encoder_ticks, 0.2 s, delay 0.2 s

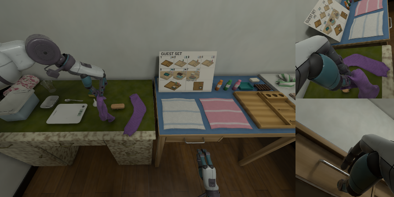R joints 6 45 -39 95 -120 -73 148, 465 -312 656, 97 1 -24, 24 0 97, 26, tips 21 35 153, 30 81 154, 5 81 154. L joints 113 69 -86 118 94 -57 -8, 632 234 1009, -3 3 -100, -56 83 4, 0, tips 20 -46 154, 30 -62 155, 6 -62 154. Torso joints 440. Base. Head 0 46. Camera 216 0 1396, 70 0 -72, 0 -100 0
2114,2561,1609,3134,686,1222,3737,26,21,35,153,30,81,154,5,81,154,3336,2833,1069,3394,3117,1402,1957,0,20,-46,154,30,-62,155,6,-62,154,440,0,0,2048,2047,2569

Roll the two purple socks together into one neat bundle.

2114,2560,1609,3133,686,1222,3737,26,22,35,153,30,82,154,6,82,155,3405,2810,1092,3446,3054,1310,2201,0,25,-84,138,28,-39,144,7,-52,149,440,0,0,2048,2047,2569
